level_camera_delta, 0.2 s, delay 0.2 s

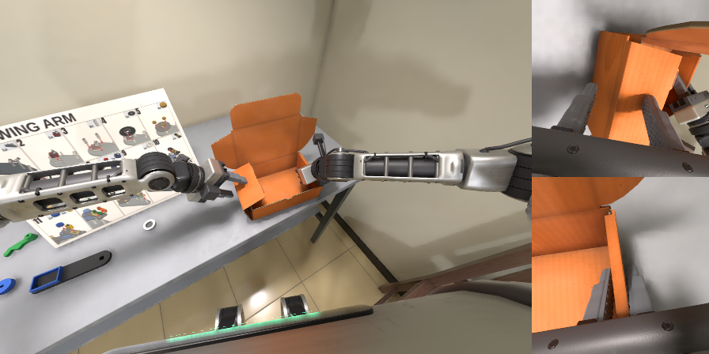R 132 467 395, -18 78 60, 91 -10 41, 16. L -86 415 292, 61 72 33, 68 -69 26, 54. Base. Head -8 52. Camera 493, 0 78 62, 100 0 0

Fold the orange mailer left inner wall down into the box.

R499520498504502501499 L521497516503488532500 B500500500
